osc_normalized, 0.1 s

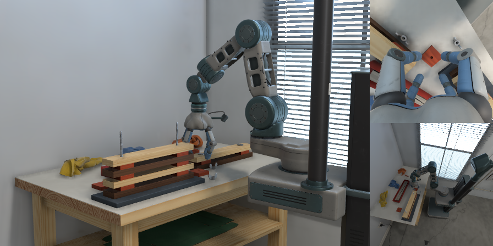R 504 -36 922, 0 0 -100, 9 100 0, 68, tips 0 -43 157, 43 0 157, 0 43 158, -43 0 158. Base. Camera -646 1482 1337, 62 -77 -16, -78 -62 0

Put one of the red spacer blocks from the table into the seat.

[-0.001, 0.000, -0.078, 0.000, 0.000, 0.000, 0.16, 0.000, 0.000, 0.000, 0.000, 0.000, 0.000, 0.000, 0.000, 0.000, 0.000, 0.000, 0.000, 0.000, 0.000, 0.000]
